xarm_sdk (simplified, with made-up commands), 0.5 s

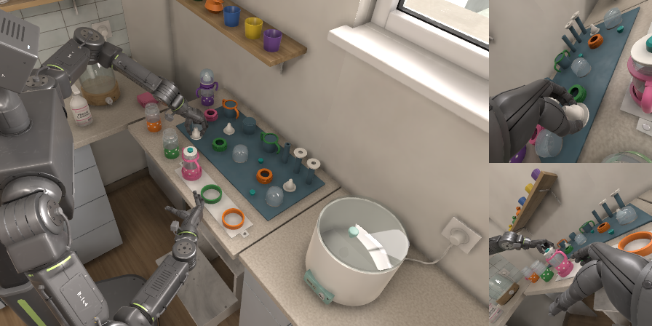R 392 9 91, -34 93 -14, 94 34 0, 81, tips 13 -10 103, 18 89 104, 3 90 105, -11 90 102, -24 88 86. L 505 321 87, 0 1 -100, -99 16 0, 25, tips 13 -19 104, 20 -57 105, 6 -58 105, -8 -34 51, -17 -33 47. Base. Camera 315 -732 1028, 24 65 -72, 95 -30 5
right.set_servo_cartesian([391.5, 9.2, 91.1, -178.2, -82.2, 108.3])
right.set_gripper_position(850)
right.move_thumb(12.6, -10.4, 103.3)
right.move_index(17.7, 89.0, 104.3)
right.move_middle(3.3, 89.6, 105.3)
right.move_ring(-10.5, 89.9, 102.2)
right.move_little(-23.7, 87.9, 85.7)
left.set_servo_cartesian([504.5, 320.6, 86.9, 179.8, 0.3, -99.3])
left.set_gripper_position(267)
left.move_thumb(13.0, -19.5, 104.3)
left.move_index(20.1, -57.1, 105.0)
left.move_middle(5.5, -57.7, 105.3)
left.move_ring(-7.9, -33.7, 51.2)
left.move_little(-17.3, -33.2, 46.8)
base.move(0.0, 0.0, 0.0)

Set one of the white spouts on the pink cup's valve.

right.set_servo_cartesian([391.4, 9.0, 91.1, -178.1, -82.2, 108.2])
right.move_thumb(12.5, -10.3, 103.3)
right.move_index(17.8, 89.0, 104.3)
right.move_ring(-10.6, 89.9, 102.2)
left.set_servo_cartesian([468.7, 225.6, 156.0, 179.6, 0.2, -99.7])
left.set_gripper_position(112)
left.move_thumb(13.9, -32.2, 101.4)
left.move_index(19.1, -50.6, 103.3)
left.move_middle(5.3, -50.9, 103.3)
left.move_ring(-7.9, -33.7, 49.2)
left.move_little(-17.3, -33.2, 43.9)
base.move(0.0, -0.1, 0.0)
